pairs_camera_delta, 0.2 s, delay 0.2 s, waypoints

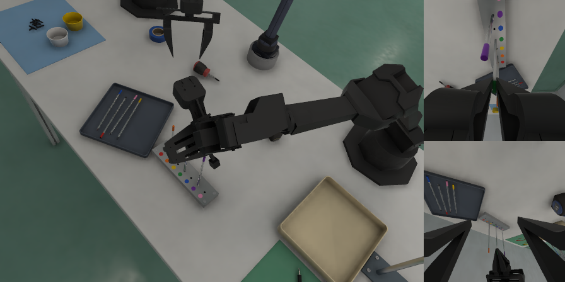R -64 -222 780, -8 90 42, 99 2 15, 66. L -52 4 663, -39 9 92, -83 40 -39, 4. Camera 713, 14 -53 -84

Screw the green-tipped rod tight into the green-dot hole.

R: position x=+0 y=+0 z=+0 rotation rx=+0.3 ry=-0.2 rz=+0.1 | L: rotation rx=-1.4 ry=+5.6 rz=+10.2 grip=-4
